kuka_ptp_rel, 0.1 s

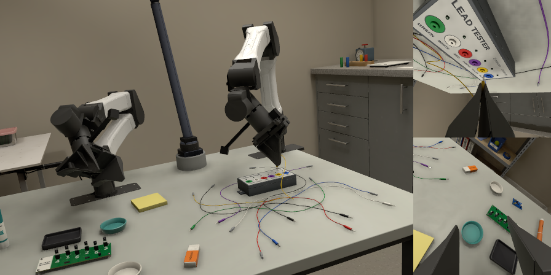R joints -37 -72 164 37 57 113, 278 -306 125, 84 5 -53, 40 -72 57, 75. L joints 47 11 108 62 128 92, 326 120 65, 44 43 -79, -71 71 -2, 4. Camera 1124 -413 375, -90 38 -23, 41 90 -11

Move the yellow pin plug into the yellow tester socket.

L: PTP_REL {A1 -0.27, A2 0.00, A3 0.00, A4 -0.10, A5 0.00, A6 0.00}
L: GRIP(0.0)
